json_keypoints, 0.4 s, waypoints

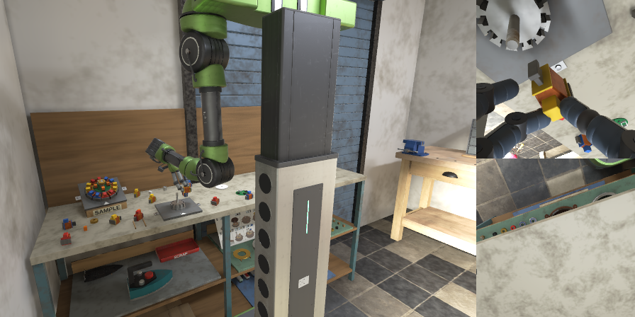R 267 -481 252, 0 0 -100, 25 97 0, 126, tips 0 -75 146, 12 74 147, -12 74 147. L 416 198 120, -5 -40 -91, 81 -56 20, 19, tips 0 12 145, 12 -38 147, -12 -10 145. Base. Camera -714 556 519, 84 -48 -23, -50 -87 -1
{"right": {"points": [266.7, -481.1, 371.9, 248.9, -551.7, 251.7, 284.8, -410.1, 252.1], "thumb": [0.0, -74.9, 145.6], "index": [11.5, 73.7, 146.7], "middle": [-11.5, 73.7, 146.7]}, "left": {"points": [423.0, 246.2, 229.6, 432.0, 187.1, 123.8, 400.8, 208.6, 116.2], "thumb": [0.0, 11.6, 145.1], "index": [11.5, -37.7, 146.8], "middle": [-11.5, -10.5, 144.9]}, "base": [0.0, 0.0, 0.000]}

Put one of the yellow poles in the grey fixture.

{"right": {"points": [266.2, -480.8, 372.1, 249.0, -550.6, 251.5, 286.0, -409.3, 252.8], "index": [11.5, 73.6, 146.7], "middle": [-11.5, 73.6, 146.7]}, "left": {"points": [419.7, 242.1, 211.6, 424.2, 187.2, 104.3, 404.3, 199.8, 99.7], "thumb": [0.0, 1.7, 140.8], "index": [11.5, -38.2, 147.2], "middle": [-11.5, 0.8, 140.0]}}
